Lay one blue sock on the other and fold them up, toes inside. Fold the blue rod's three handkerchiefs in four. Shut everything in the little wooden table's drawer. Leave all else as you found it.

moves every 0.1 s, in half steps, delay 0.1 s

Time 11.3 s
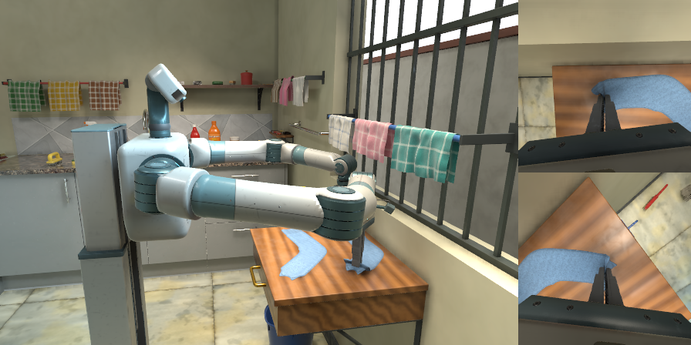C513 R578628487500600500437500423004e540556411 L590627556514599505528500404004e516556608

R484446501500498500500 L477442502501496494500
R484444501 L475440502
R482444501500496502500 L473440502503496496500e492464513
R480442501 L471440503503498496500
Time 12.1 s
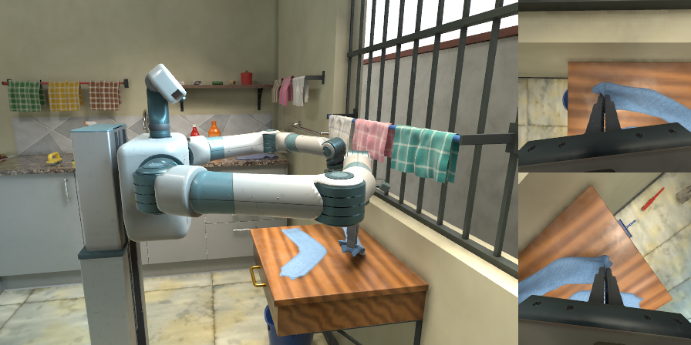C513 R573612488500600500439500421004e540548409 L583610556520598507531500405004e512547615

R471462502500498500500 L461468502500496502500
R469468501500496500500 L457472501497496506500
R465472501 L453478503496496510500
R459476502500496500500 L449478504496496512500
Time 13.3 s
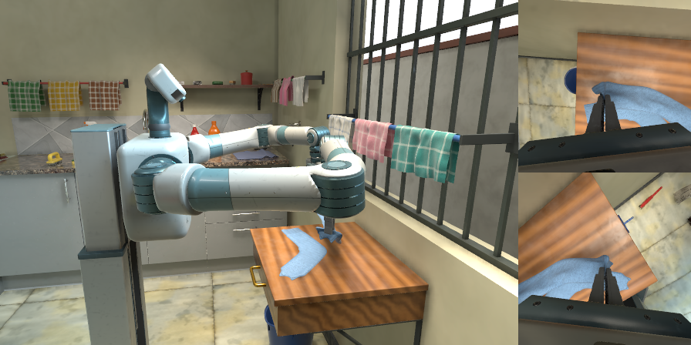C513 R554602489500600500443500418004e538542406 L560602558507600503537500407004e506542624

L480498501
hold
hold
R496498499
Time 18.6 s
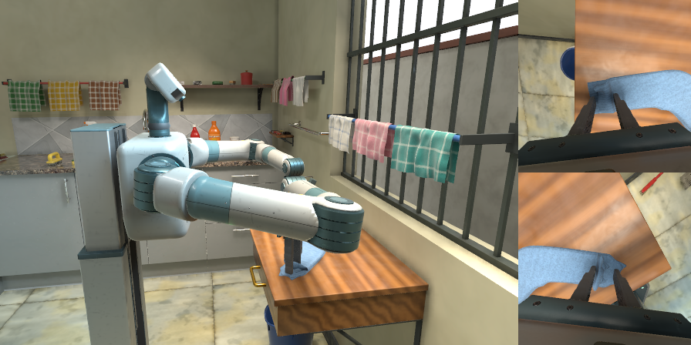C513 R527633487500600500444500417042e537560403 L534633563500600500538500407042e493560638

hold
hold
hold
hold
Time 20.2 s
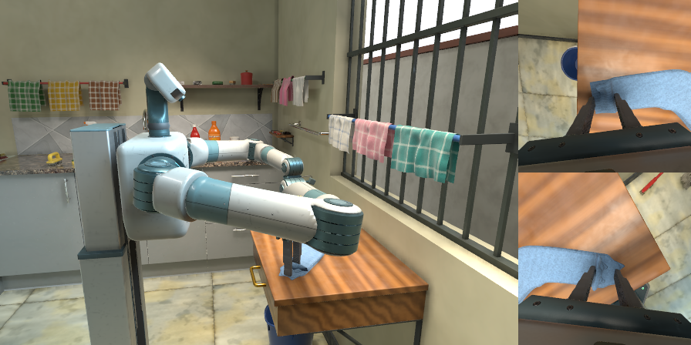C513 R526634486500600501444501417046e537560402 L533633564500600500538500407046e492560639

hold
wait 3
R498504500500500500495 L498498500
R500504502
R500504502498500502494
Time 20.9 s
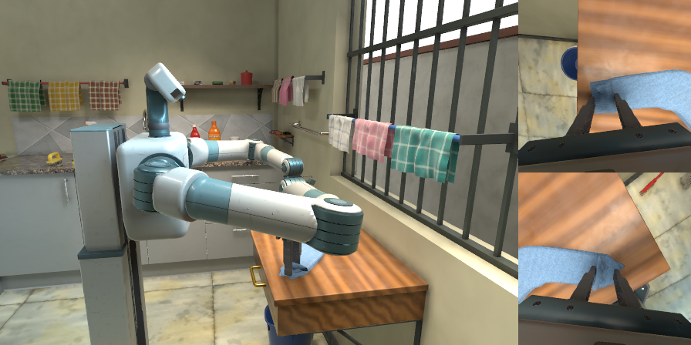C513 R526634486501600500444501417042e537560402 L533633564500600500538500407046e492560639

R501504504498500502500
R501504504498500502494
R503506507
R501504504500500500495
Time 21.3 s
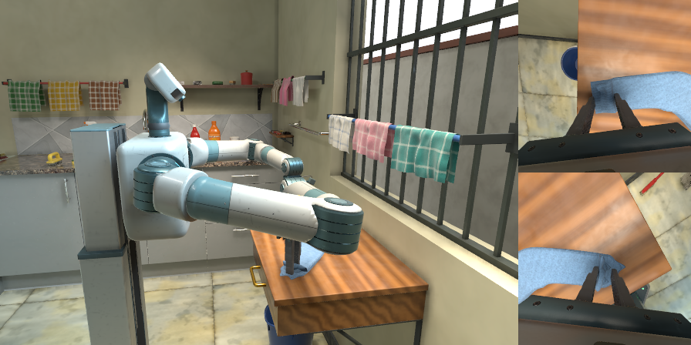C513 R527634487500600500444500417030e537560403 L533633564500600500538500407046e492560639

R503504507
R501504504500500500495
R503504507
R503504507498500502496
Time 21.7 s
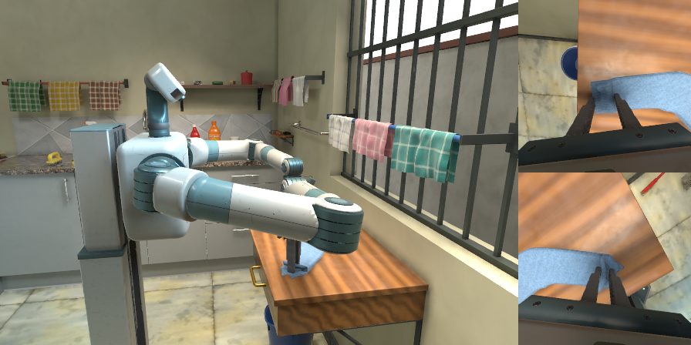C513 R528634488501600500444501417020e538560404 L533633564500600500538500407046e492560639

R503504507
R503504507498500500495
R503504507500500500500
R503504505500500500494
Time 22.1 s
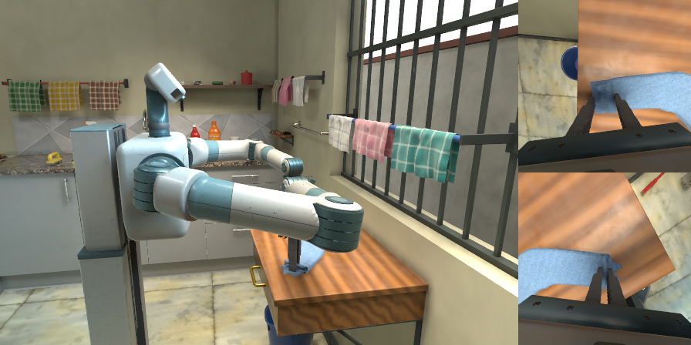C513 R528633489500600500444500417011e538560405 L533633564500600500538500407046e492560639

R503506507500500500495
R503504505
hold
hold
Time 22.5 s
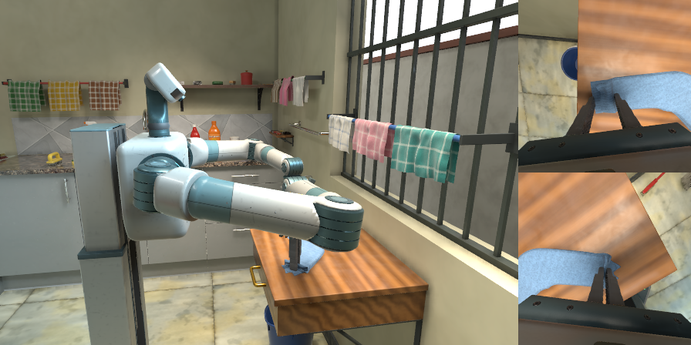C513 R529633490500600500444500417006e539560406 L533633564500600500538500407046e492560639

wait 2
R498498500
R500488502500498500500
R499472506500496500500
R500456510500494500500
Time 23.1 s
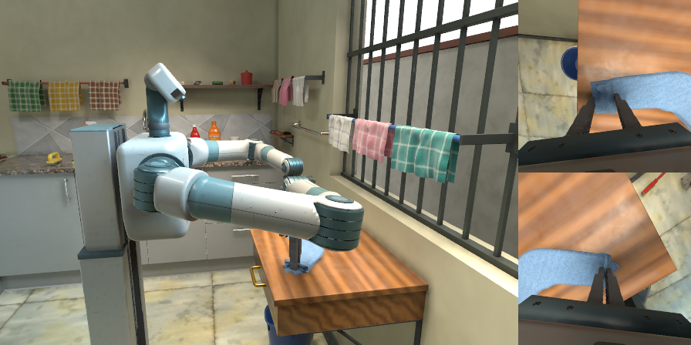C513 R529633490500600500444500417006e539560406 L533633564500600500538500407046e492560639

R501446516502492500500
R504442523502488500500
R505444529500484500500
R507450533500482500500
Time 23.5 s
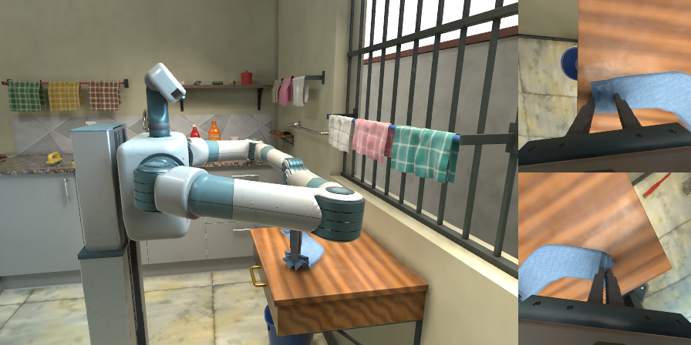C513 R530625493500600500448500414006e540556408 L533633564500600500538500407046e492560639

R505458533500484500500
R504470527
R501482516500494500500
R501490508500496500490
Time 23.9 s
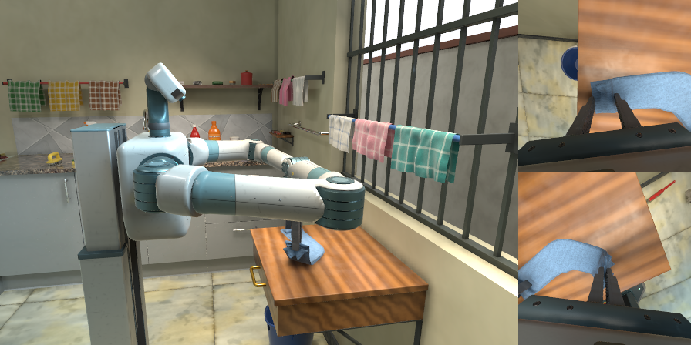C513 R531619498500600500455500411006e541552413 L533633565500600500538500407046e492560639

hold
hold
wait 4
R500496502500498500500 L498494500
R501490508498496500500 L498488500
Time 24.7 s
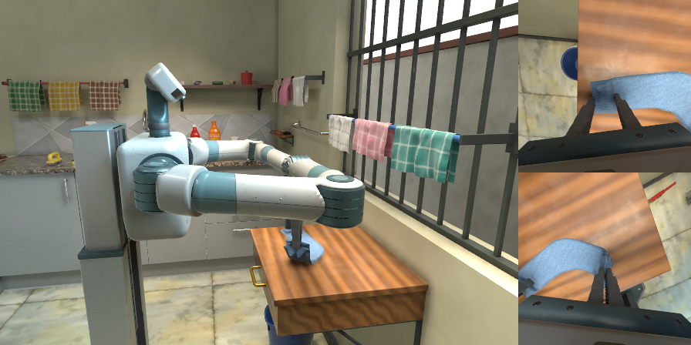C513 R531619498500600500456500410005e542551414 L533633564500600500538500407046e492560639

R503480521496490501500 L498478500
R507470533494486501500 L498468502
R509464546491482503500 L497460506
R510464554489478502500 L494456509500500498500
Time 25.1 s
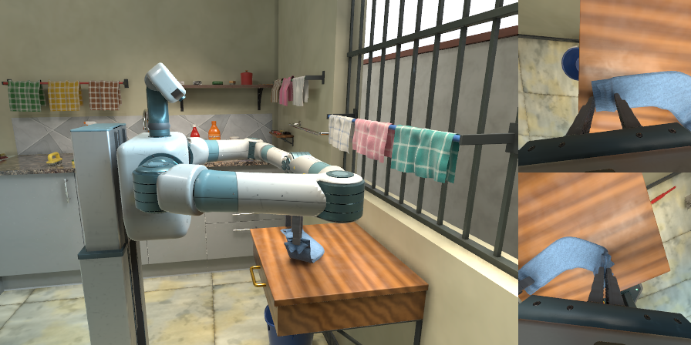C513 R532616502499600498460498408005e542550418 L533630565500600500538500407046e492559639

R511470558487476504500 L494456515498502498500
R511476560485476504500 L492458523496502497500
R513482561485478504500 L490460537494502497500
R513486561483478503500 L488464549492502497500
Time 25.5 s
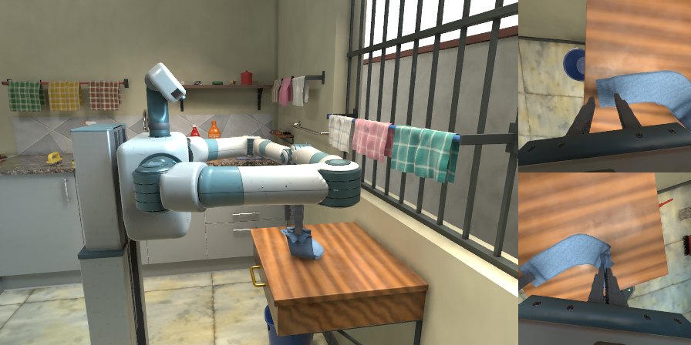C513 R534612511497600491472490405005e544546431 L532623567501600499537499407046e490556641

R513490561483478503500 L486468563492502497500
R513494561484478501500e495486605 L485470570492502497500
R513500561484478501500e490472600 L484476574492502497500
R511506558484478501500e486466601 L484480572492502497500e424494547
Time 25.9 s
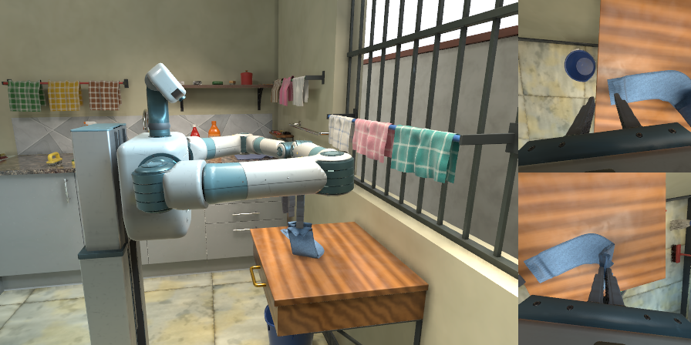C513 R536610520497598481483481403005e545544446 L531619577502600495536494407046e481554648

R513512557484478501500e484476603 L485488568492500497500
R511516556484478501500e480486598 L486492563492500497500
R512522554484478499500e478492602 L486496561
R513528557484478499500e471488605 L489498559494500499500
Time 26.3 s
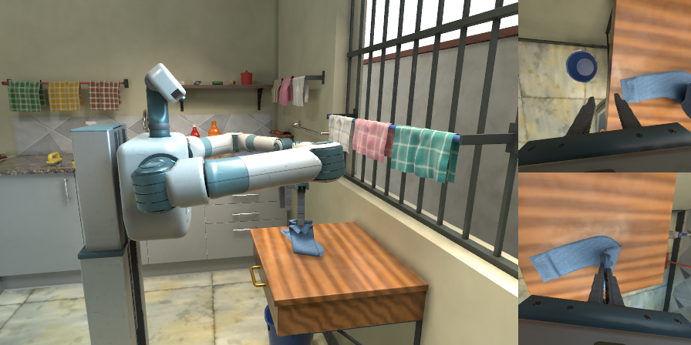C513 R538612528498596473493473404005e543539461 L529617587504600491536490407046e469553655

R513534559484480497500e469500606 L489496559494500497500
R513542559484480497500e465514606 L489498557494500497500
R511550556486482498500 L487498557494500497500
R511556548488484498500 L487498555494500497500
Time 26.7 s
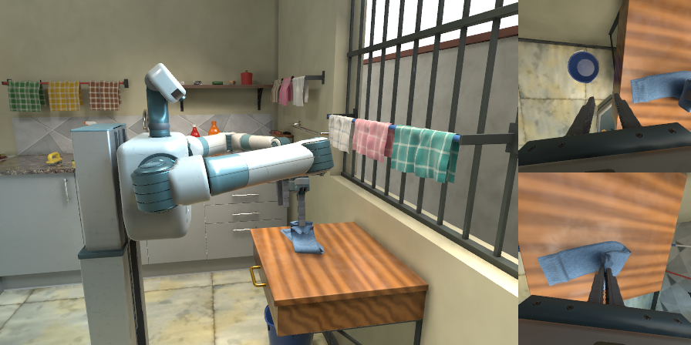C513 R541618539502593464504464407005e538539477 L527617597505599487535486407046e460553660

R508556538490488498500 L490498551
R508554528494490499500 L491498545496500499500
R503544517496494499500 L493498533496500499500
R503534509 L494498523
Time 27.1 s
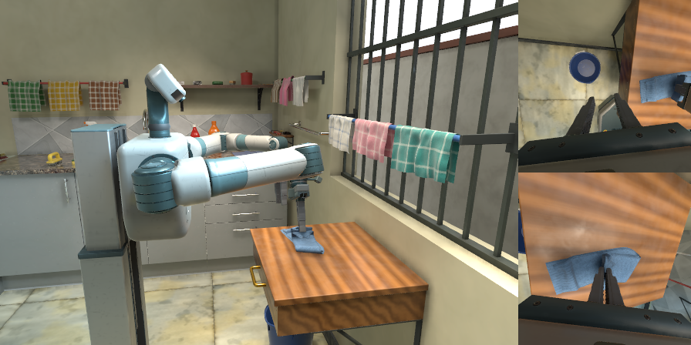C513 R542627545504591459510459410005e534545489 L526617605506599485535484408046e452553662

hold
R498510502 L497496506
hold
hold
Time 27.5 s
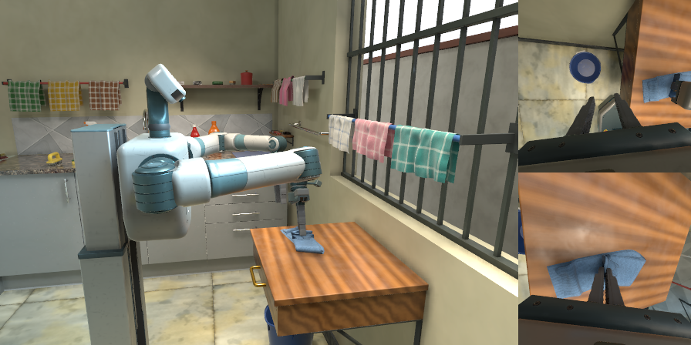C513 R542630546505591458511458410005e533548491 L525617607506598484535482408046e449554663

R498498498
hold
hold
hold
R499498496 L499498496
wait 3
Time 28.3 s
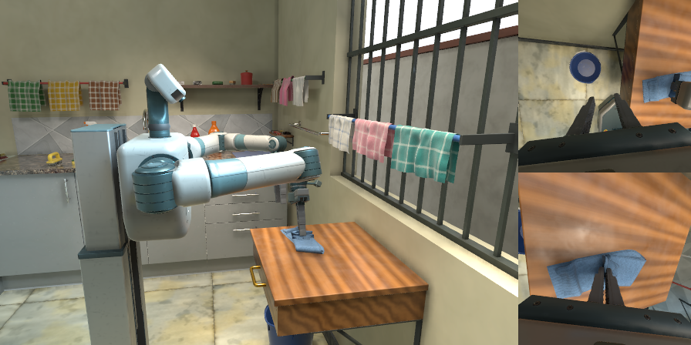C513 R542630546505591458511458410005e533548491 L525617607506598484535483408046e449554663

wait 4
R498498502500498500512
R497496504500498500523
R497494508
R495492507500500500510
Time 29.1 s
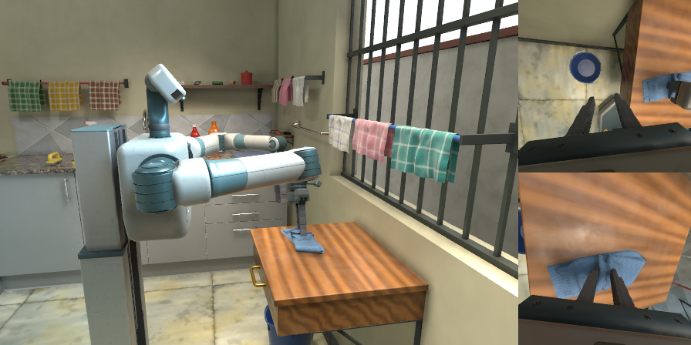C513 R542630546505591458511458410028e533548492 L525617607506598484535483408046e449554663

R494492509
R495490507
R495484507502500500500
R495474507506500499506
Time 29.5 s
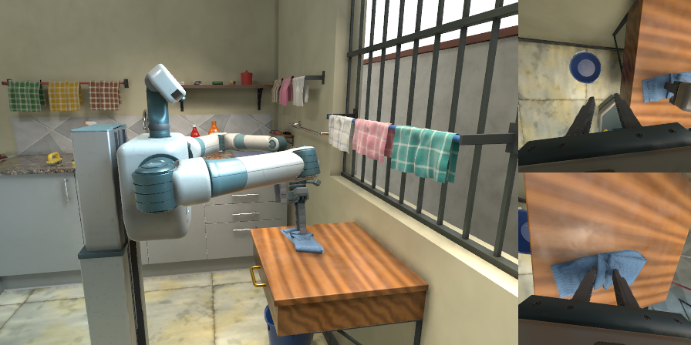C513 R542629547505591458511458410038e532547493 L525617607506598484535483408046e449554663

R495458507512500500500
R495442505518500501500
R496432489522500501500
R497428469524502504500
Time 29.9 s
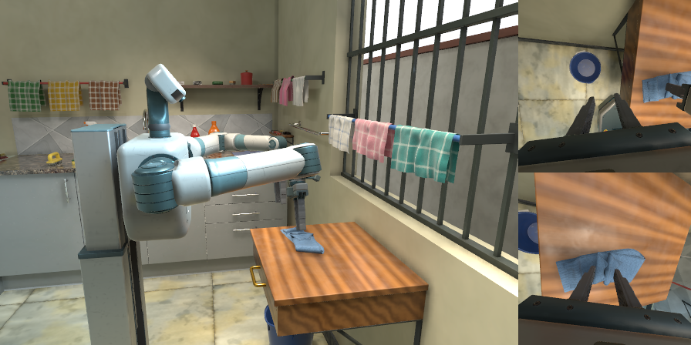C513 R541624549505593462511462408044e533544491 L525617607506598484535482408046e449554663

R500430439524504504500
R502434413524506504500
R501444395524506504500
R502456383524508504503
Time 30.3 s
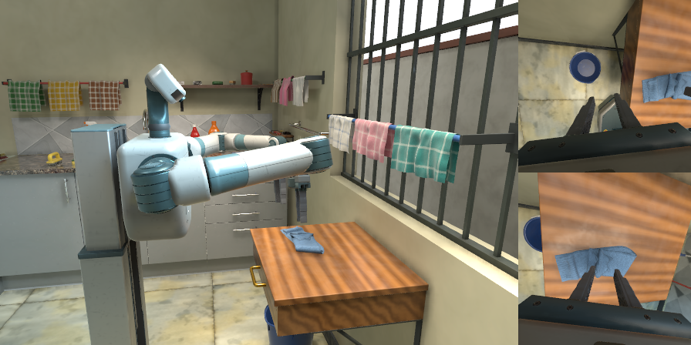C513 R541614543503597474510474404044e539537475 L525617607506598484535482408046e449554663

R502470385520508503500
R502480387516506503500
R503488393512506502500e507494365
R503492393510506502500
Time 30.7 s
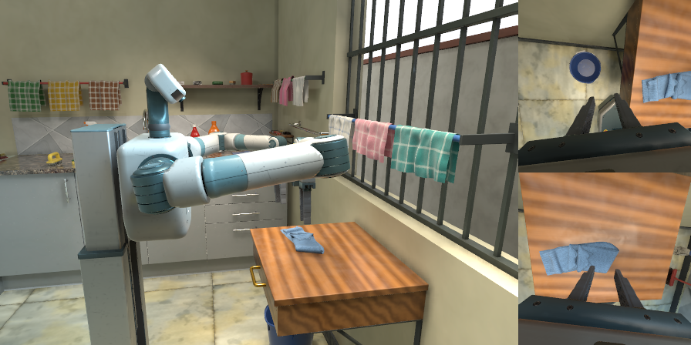C513 R542608526502599486507486401047e543534450 L525617607506598484535482408046e449554663

R505494393510506502500 L498498498
R505494391508506501500
R507494392508506501500
R507496390508506501500
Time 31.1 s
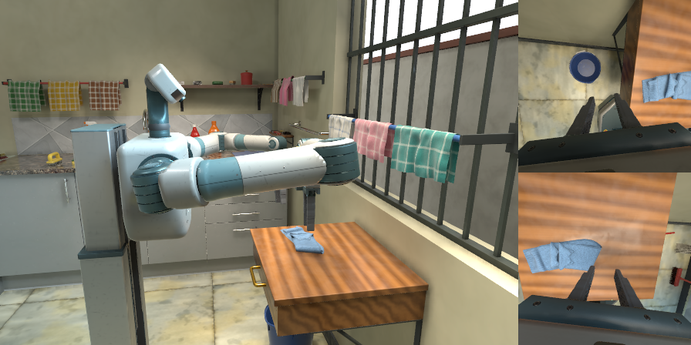C513 R543608512501600491505491401047e543534430 L525617607506598484535482408046e449554663

R507496390508506499500
R507496390508506499500
R506498396508506499500e464508385
R505498406508504501500
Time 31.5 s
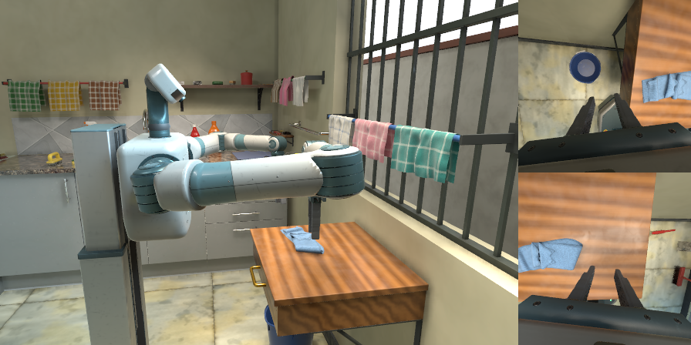C513 R544607493501600496501496400047e539535411 L525617607506598484535482408046e449554663

R504498426
R503498446504502501500
R501498468
hold
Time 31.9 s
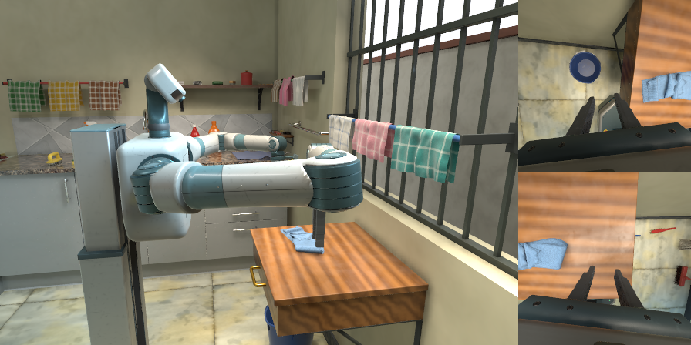C513 R545607481500600500499500400047e534536397 L525617607506598484535483408046e449554663

hold
hold
hold
R499498492 L500498490
R499496484 L501498478502500500497
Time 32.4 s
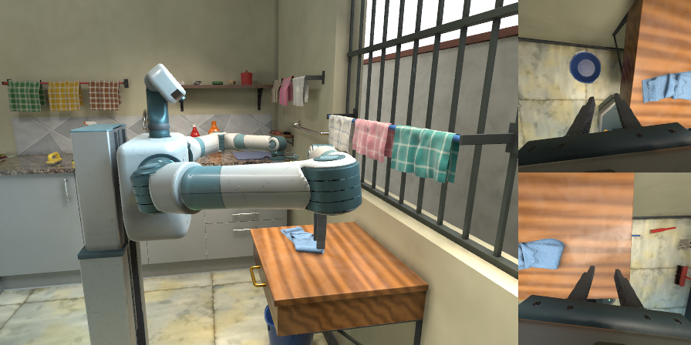C513 R546607479500600500499500400047e533537395 L525617607506598484535483408046e449554663

R499494467 L507498457
R497492453 L510498435506498501500
R498492437 L516500413506498501500
R498490425 L518502400508498501497e595500462
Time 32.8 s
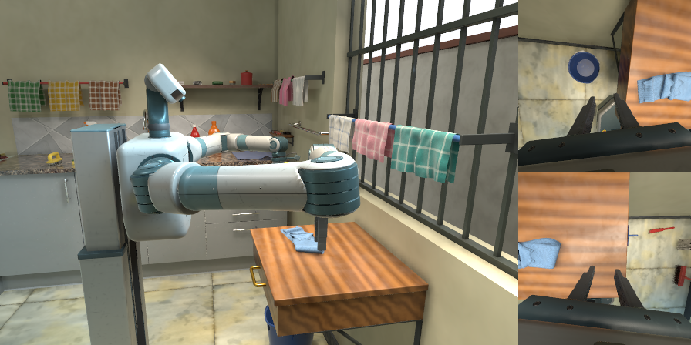C513 R546606474501600500499500400047e531537391 L527617601506599485536484408043e453554662

R499488419 L519504396508498503500e600496459
R497488417500502502500e456500434 L519506396508500503500
R497488417e452500432 L518508400508500503500
R497488417 L518510402508500503496
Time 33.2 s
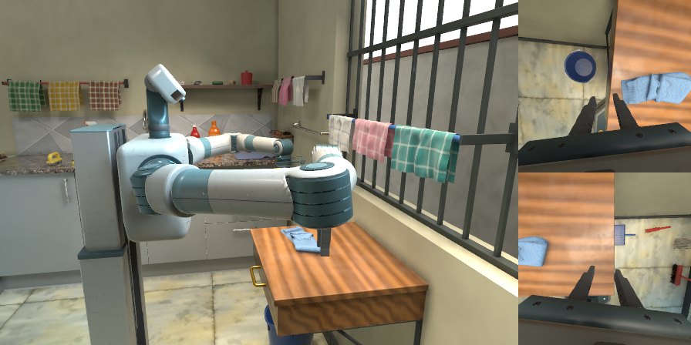C513 R546605462500600500499500400047e525537381 L530618585504599489537489408040e467554656

R497488417 L519524404508498503500
R497488417 L519540408510498504500
R498488423 L516554426
R497490431 L510560447506500501500
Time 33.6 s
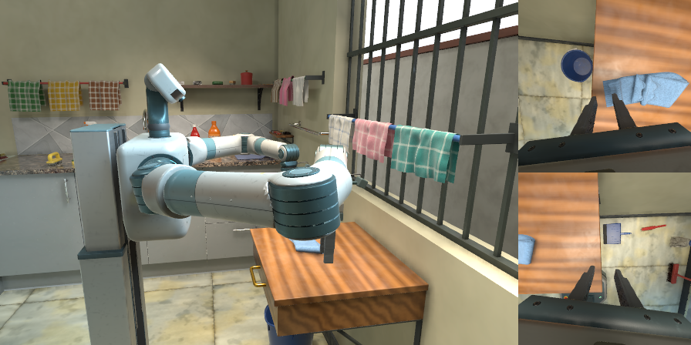C513 R545603450500600500498500400047e517537371 L533622571502600494537494407036e482554647

R496492447 L505554470
R496492463 L501542484
R497494479 L499526494
R498496489 L498514498
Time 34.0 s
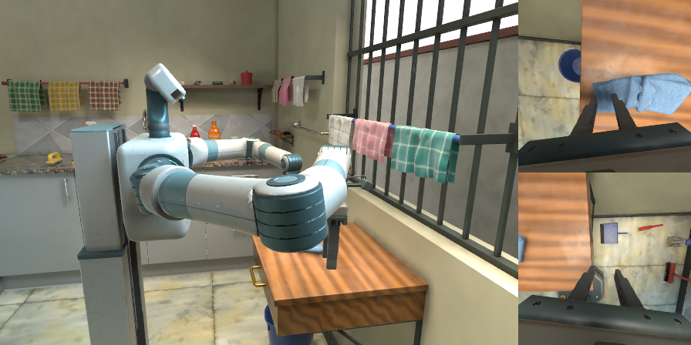C513 R545602442500600500498500400047e511539364 L534630566502600496537496407036e489558642

hold
hold
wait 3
R497498504 L498500502
L497500504
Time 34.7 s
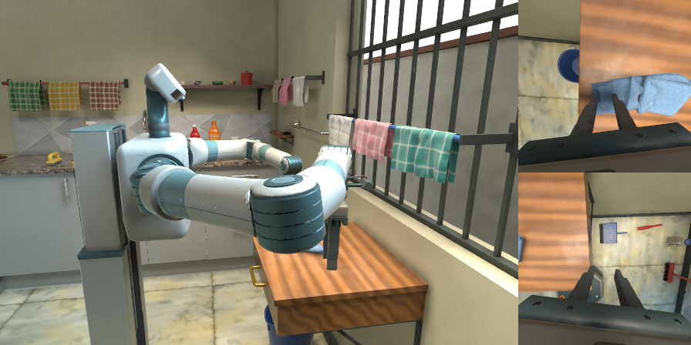C513 R545602441500600500498500400047e510539363 L534632566502600496537495407036e489560642

hold
hold
hold
hold
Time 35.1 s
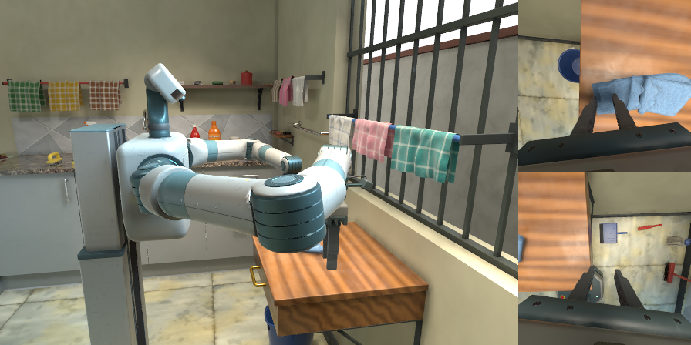C513 R545602441500600500498500400047e510539364 L534632566502600496537495407036e489560642

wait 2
L500502500
L501510496
L501514494
L501514494
L498512498
R498498502 L498510500
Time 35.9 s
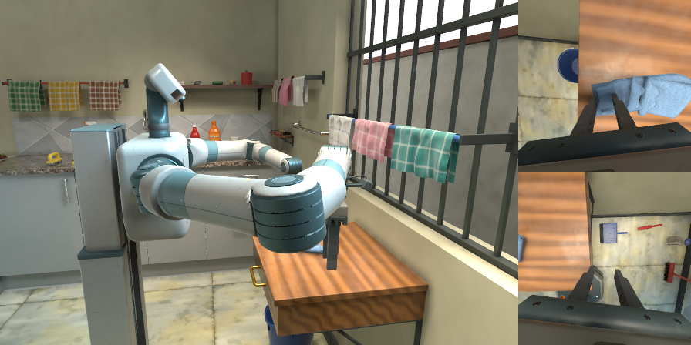C513 R545602441500600500498500400047e510539364 L534633565502600496537495407036e489561641

hold
L498506500
hold
hold
hold
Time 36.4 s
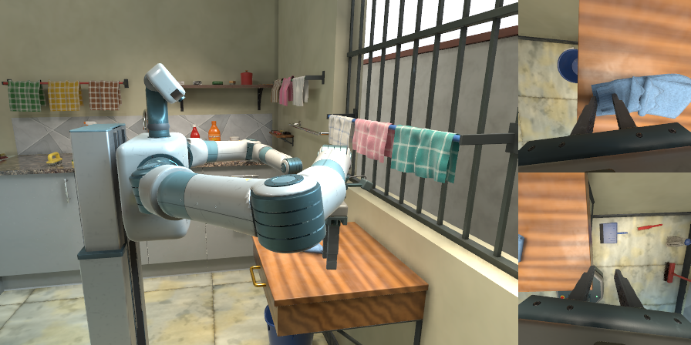C513 R545602441500600500498500400047e511539364 L534634565502600496537496407036e490561641

L498504500
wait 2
L498504498500500500495
L499504496
L499504494500500500490
L501504494
L501506494500500500494
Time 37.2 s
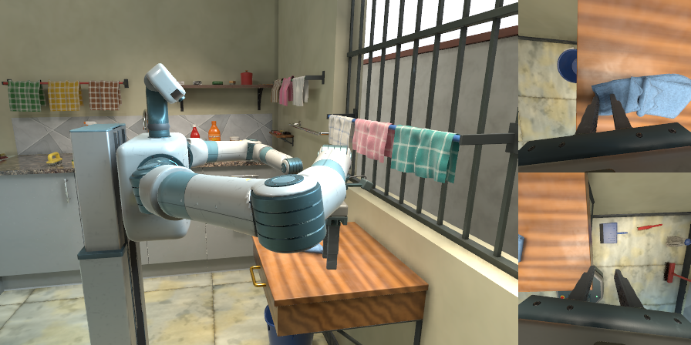C513 R545602441500600500498500400047e511539364 L535634565502600496537496407026e490561641

L501504492
L501504492500500500495
L501504492
L501506492500500500495
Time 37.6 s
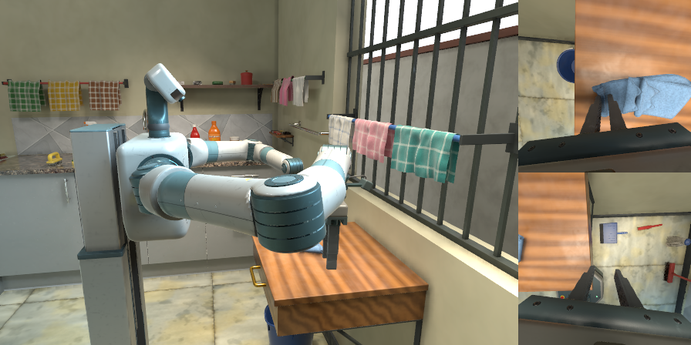C513 R545602441500600500498500400047e511539364 L535634564502600496537496407016e491561640

L501506492
L501504494500500500494
L499504492500500500494
L499504494
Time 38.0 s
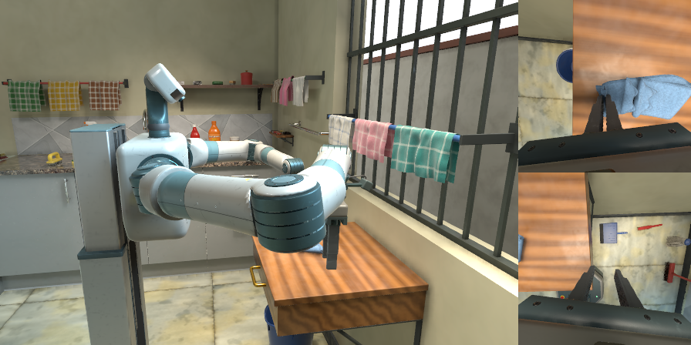C513 R545602441500600500498500400047e511539364 L536633563502600496537496407007e492561639

hold
hold
hold
L498498498500500502500
L499488496502500502500
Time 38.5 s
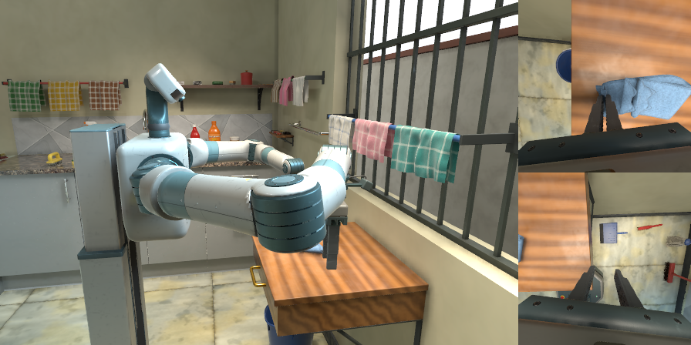C513 R545602441500600500498500400047e511539364 L536633562502600497537496407007e493561638

L499472492505500505500
L502456488509500506500
L503448482513500506500
L505448479517502507500
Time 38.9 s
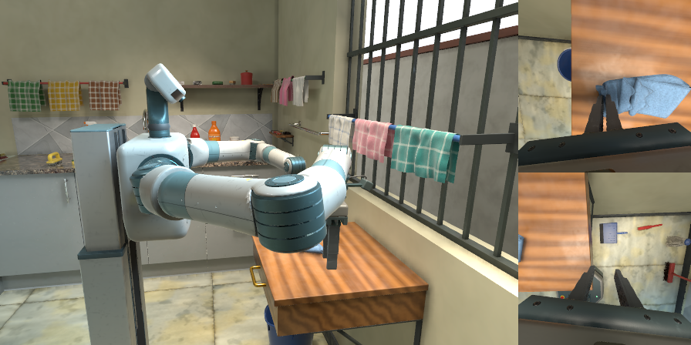C513 R545602441500600500498500400047e511539364 L536631561500600498537498407007e495559637

L506456475521502507500
L506462473521502509500
L506474475519502507500
L505480481513502506500
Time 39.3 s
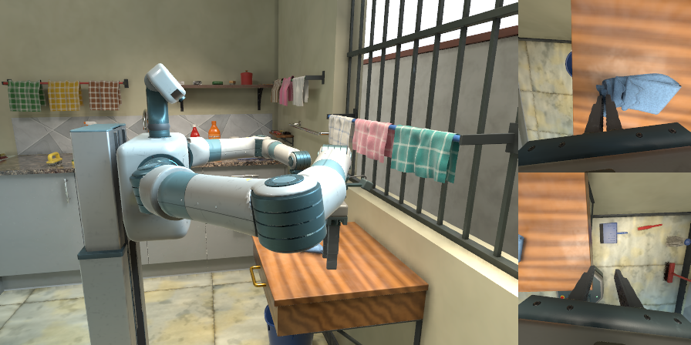C513 R545602441500600500498500400047e510539364 L537624557496600508536509407007e502554629

L502490488
R498498502
hold
hold
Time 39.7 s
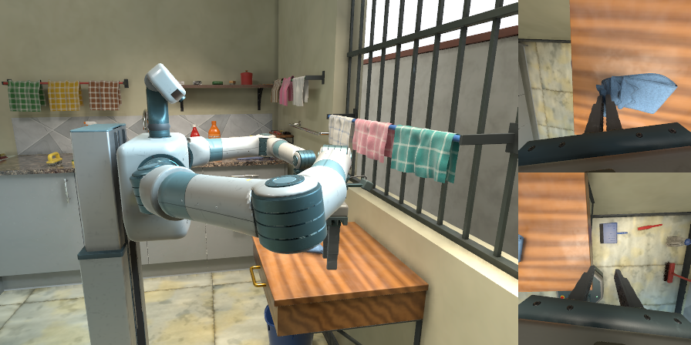C513 R545602441500600500498500400047e510539364 L538622555494599514535515408007e507552623

L498494498504500501500
L499490492506500501500
L503482482514502504500
L506476473519502505500e541458436
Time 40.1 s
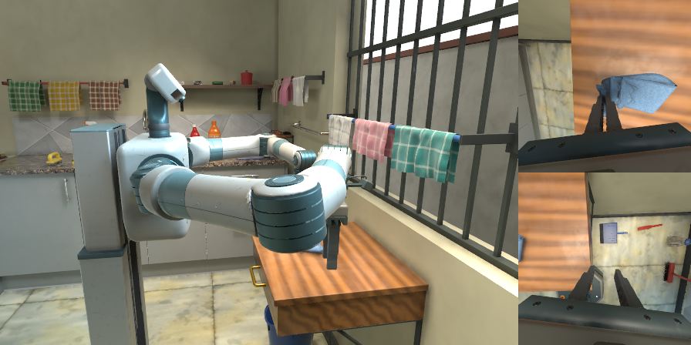C513 R545602441500600500498500400047e510539364 L538621554493599516535517408007e508552622

Re504496503 L510476463525504508500e552440405
L511478455531504509500e556426389
L512486451533504511500e557430371
L512494447533504511500e552438363
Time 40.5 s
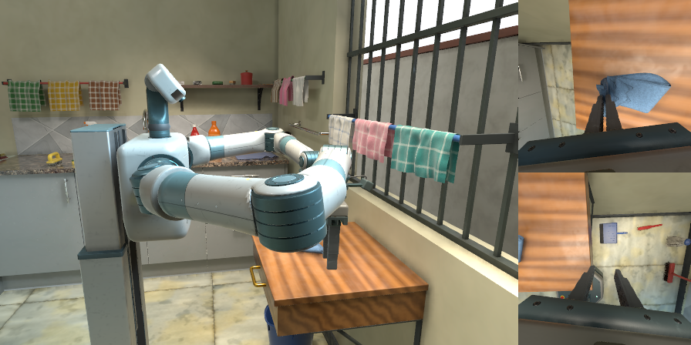C513 R545602441500600500498500400047e510538364 L540618549490596526533528410006e515544610

L515502446533506511500e548452354
L517510446533506509500e541460346
L516520448535508510500e533472343
L514532450533508509500e527488344
